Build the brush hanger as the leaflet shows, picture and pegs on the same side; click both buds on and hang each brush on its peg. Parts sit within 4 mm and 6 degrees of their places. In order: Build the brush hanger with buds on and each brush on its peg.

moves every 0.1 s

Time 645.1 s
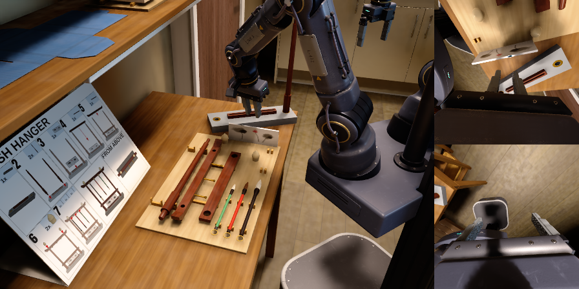C534 R635617578500600500586500552110e687539524 L527650509518597517420505560026e543542447

L469501460485495510500
L469502460484495510500
L468502459483495510500
L468502459483495510500
L469503459484495510500
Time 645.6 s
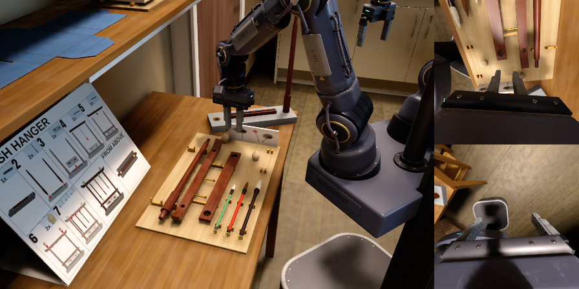C534 R635617578500600500586500552110e687539524 L510652488502600491414506551026e544542446

L468504457483495510500
L469505457483495509500
L469504458483495509500
L469504458483495509500
L470503459484495509500
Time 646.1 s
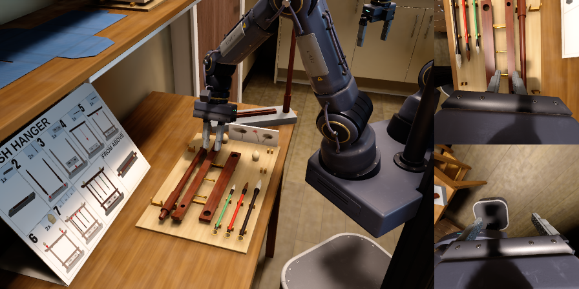C534 R635617578500600500586500552110e687539524 L494654467489592462409506541026e539544450

L470503458484495509500
L470502459484496509500
L471502459483496509500
L471503459483496509500
L473505463485496509500
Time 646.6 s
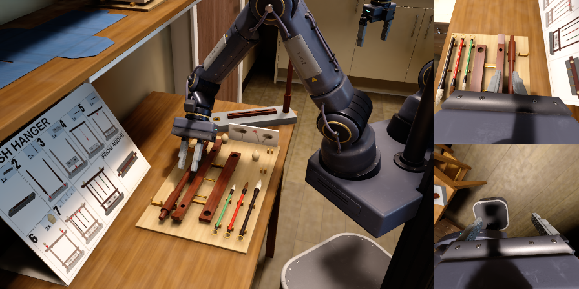C534 R635617578500600500586500552110e687539524 L478656445480574436405503532026e529550457

L482510476490497506500
L493513489496499503500
L499510498
hold
L501500500
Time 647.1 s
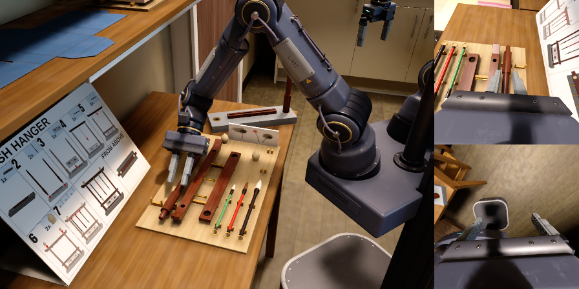C534 R635617578500600500586500552110e687539524 L474660439478567429404500530026e523554461

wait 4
L501499500
hold
hold
L500502500
L499506501
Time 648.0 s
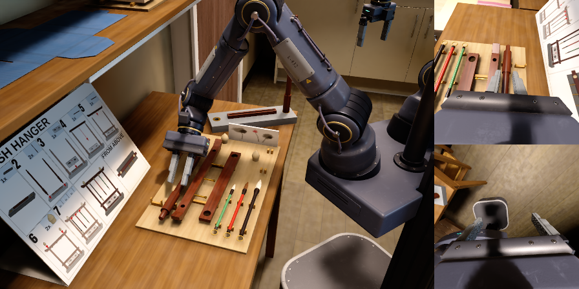C534 R635617578500600500586500552110e687539524 L473661439478567430405500530026e523555461

L499514500499500500500
L500519499
L501516499
L501510500501500501474
L502504500
